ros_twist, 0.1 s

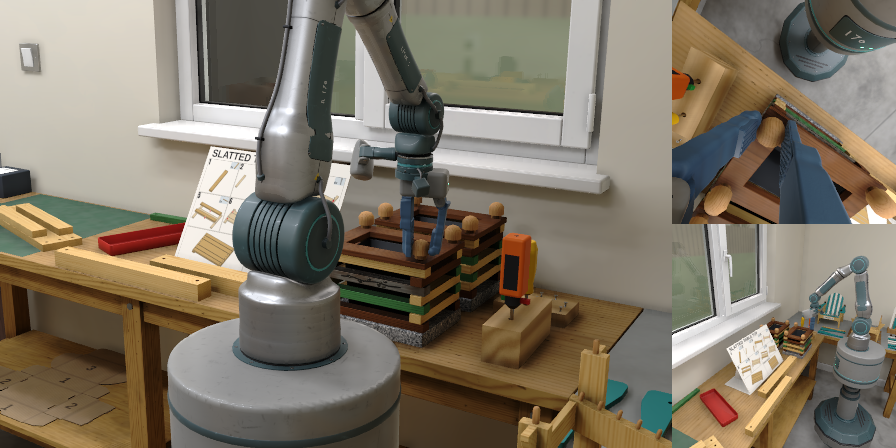R 369 -139 187, 0 0 -100, 1 100 0, 30. Base. Camera -1130 -325 647, 94 21 -27, 22 -98 0

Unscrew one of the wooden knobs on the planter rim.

twist: {linear: {x: -0.028, y: -0.007, z: 0.010}, angular: {x: 0.02, y: -0.01, z: 2.13}}
gripper: {position: 0.019}
cmd_vel: {linear: {x: 0.000, y: 0.000}, angular: {z: 0.00}}
